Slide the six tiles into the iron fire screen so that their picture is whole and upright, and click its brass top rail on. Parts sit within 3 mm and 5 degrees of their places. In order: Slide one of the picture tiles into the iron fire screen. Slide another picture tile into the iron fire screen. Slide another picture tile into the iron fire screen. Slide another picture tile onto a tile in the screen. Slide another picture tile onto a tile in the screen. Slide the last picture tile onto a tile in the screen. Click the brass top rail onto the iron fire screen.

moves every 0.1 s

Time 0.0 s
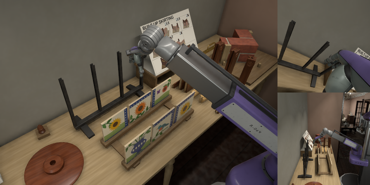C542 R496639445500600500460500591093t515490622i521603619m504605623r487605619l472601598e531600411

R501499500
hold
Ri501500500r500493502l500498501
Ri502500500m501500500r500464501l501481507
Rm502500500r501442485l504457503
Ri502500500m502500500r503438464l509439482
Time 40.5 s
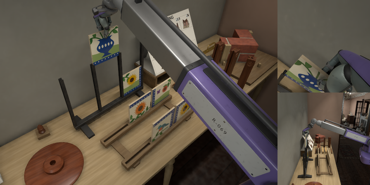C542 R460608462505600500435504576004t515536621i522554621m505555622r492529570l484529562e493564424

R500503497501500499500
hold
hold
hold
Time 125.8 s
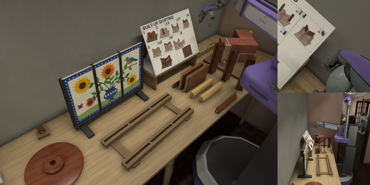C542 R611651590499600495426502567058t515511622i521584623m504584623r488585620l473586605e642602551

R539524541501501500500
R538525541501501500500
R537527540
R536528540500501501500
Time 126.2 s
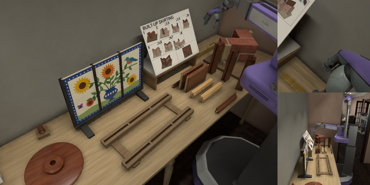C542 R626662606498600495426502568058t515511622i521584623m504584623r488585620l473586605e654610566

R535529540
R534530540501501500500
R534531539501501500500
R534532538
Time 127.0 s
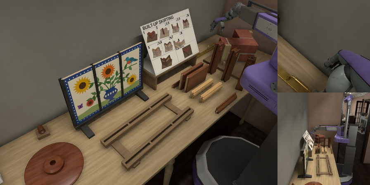C542 R651689636496600496428500569058t515511622i521584623m504584623r488585620l473586605e675634595

R516533517501501500500
R511529511
R505523505
R502515502500500500500
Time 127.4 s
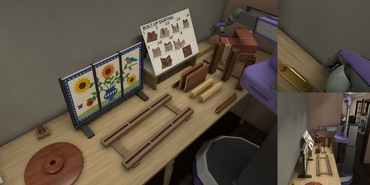C542 R654701640496600496428500570058t515511622i521584623m504584623r488585620l473586605e679644601

R501509500
R501505499
R500503499
R500502499
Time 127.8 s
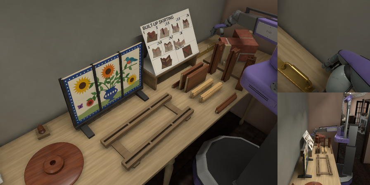C542 R655703640496600496428500569058t515511622i521584623m504584623r488585620l473586605e679647601

R500501500
hold
R500500499
hold
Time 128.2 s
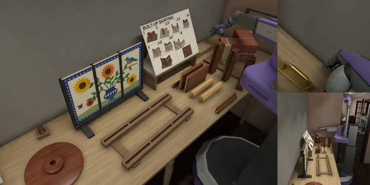C542 R654704640496600496428500570058t515511622i521584623m504584623r488585620l473586605e679648601

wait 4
R500499499
hold
hold
R500505499
R500513499
R500521499
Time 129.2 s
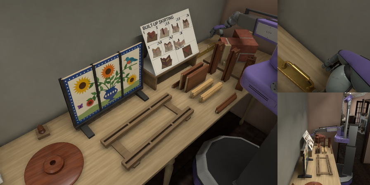C542 R654706640496600496428500570058t515511622i521584623m504584623r488585620l473586605e679650601

R500526499
R501526499
R501524499
R501519498
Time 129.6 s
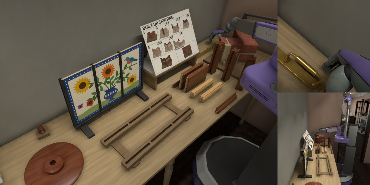C542 R654717640496600496428500569058t515511622i521584623m504584623r488585620l473586605e679659602

R500515499
R500510499
R500506500
R499502501
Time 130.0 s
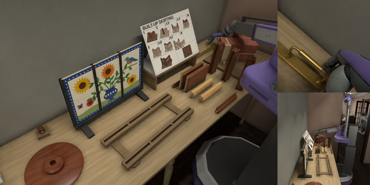C542 R654722640496600496428500570058t515511622i521584623m504584623r488585620l473586605e679663602

R496500504
R494499507
R492499509
R490499511t499502500
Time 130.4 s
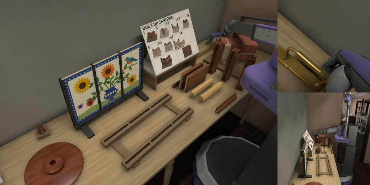C542 R652722642496600496428500570060t516509622i521584623m504584623r488585620l473586605e677664604

R489499512
R489499512t499503499
R490499512t499504499
R490499511t499505499
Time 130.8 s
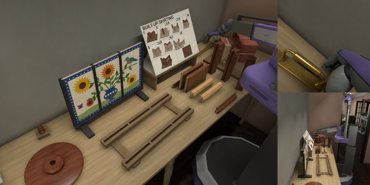C542 R648722647496600496428500570060t515509622i521584623m504584623r488585620l473586605e673664609

R491499510
R493499508
R496498505m500501500
R499497499500499500500
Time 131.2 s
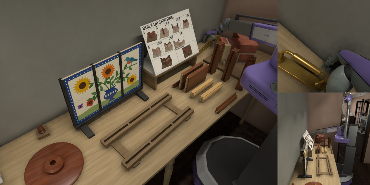C542 R645722651496600496428500569058t515511622i521584623m504584623r488585620l473586605e671664612

R501496493500498501500t500503500
R499495487499497502500
R496495482498496502500t501500500
R492495481497495502500t501498500
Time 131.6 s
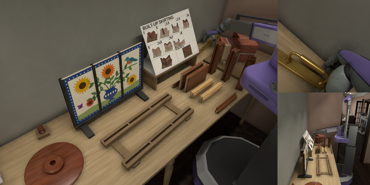C542 R644720646494600495426499567056t515513622i521584623m504584623r488585620l473586605e671663609

R491496482497495502500
R491497485498496501500t500498500
R493498488499497501500
R494498492499498501500
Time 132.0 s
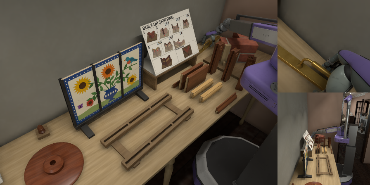C542 R641719640493599492422500562058t515511622i521584623m504584623r488585620l473586605e670662606

R496498495
hold
R500499498
hold
hold
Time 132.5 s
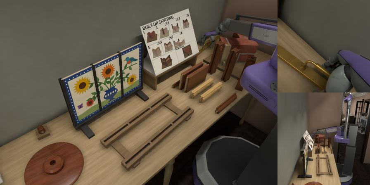C542 R640719639493599491421500562058t515511622i521584623m504584623r488585620l473586605e669662606

hold
R500501497500498500500t500503500i500502499m500496500r500497500l500497501
R500503496500496500500t500504500i500500499m500495500r500496500l500496501
R500505496m500495500l500496501
R501505498t500503500i500498500m500495500r500496500l500496501
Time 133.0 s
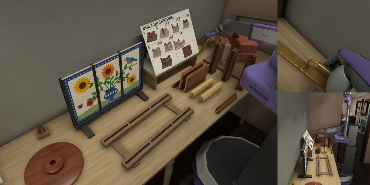C542 R640721638493599490419500559053t515514622i521584623m504580623r488582620l473582606e669663606

R501503499i500496500m500495500r500495500
Rt500502500i500493500m500495500r500495500l500497501
Rt500502500i500496500m500495500r500495500l500496501
Rt500502500i500496500m500495500r500494500l500495501
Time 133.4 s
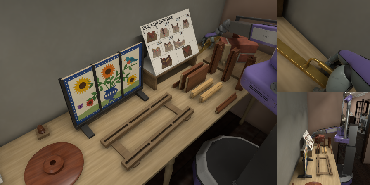C542 R640722638493599491419500559045t515517622i521578623m504575623r488576620l472578607e669664606

Rt500502500i500495500m500495500r500494500l500495501
Rt500503500m500495500r500494500l500495500
Rt499504500i500495500m500495500r500494500l500495500
Rt499504500i500495500m500495500r500494500l500496500
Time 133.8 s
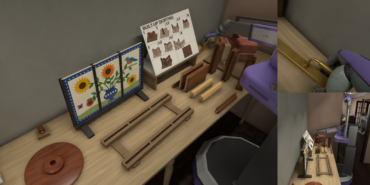C542 R640722638493599491419500559037t515519622i521574623m504570623r488569620l472572608e669664606

Rt500505500i500495500m500495500r500494500l500494500
Rt500505500i500495500m500495500r500494500l500494500
Rt500505500i500495500m500495500r500494500l500495500
Rt500505500i500495500m500494500l500495500
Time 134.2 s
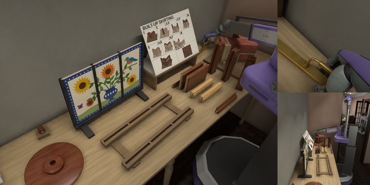C542 R640721638493599491419500559026t515525622i521567623m504565623r488563620l472565608e669664606

Rt500505500i500495500m500499500r500499499l500495500
Rt500505500i500494499
Rt501509497m500495498r500496499l500497500
Rt503526489i499485496m500489496r500495498
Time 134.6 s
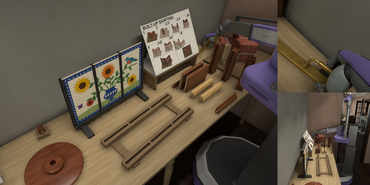C542 R639721638493599491419500559021t515528622i521565623m504564623r487562620l472560608e669664606

Rt505540478i499475492m500484494r501493498
Rt506543475i499473490m501484493r501491497
Rt506543475i499472490m501483493r501492497
hold
Ri501472490
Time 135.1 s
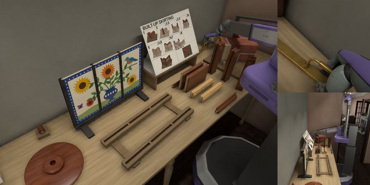C542 R639721638493599491419500559018t515530622i517564623m504563623r487561619l472559608e669664606

hold
hold
Rt506543474
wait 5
R500495499
R500488499
R500477499
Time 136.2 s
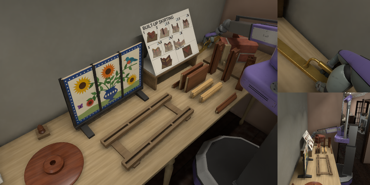C542 R640720638493599490419500559018t516530622i520564623m504563624r487561619l472559608e669663605

R501467499500500500500
R503457498500499500500
R505450498500498501500
R508445495499496501500
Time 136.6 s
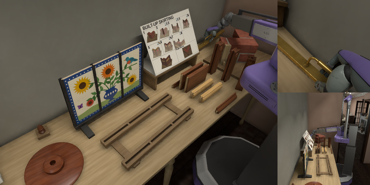C542 R640706638493599491418500558018t517530622i520564623m504562623r488559619l472559608e670650605

R512442492499495501500
R514439488499493502500
R514439484500492502500
R511441480500492502500
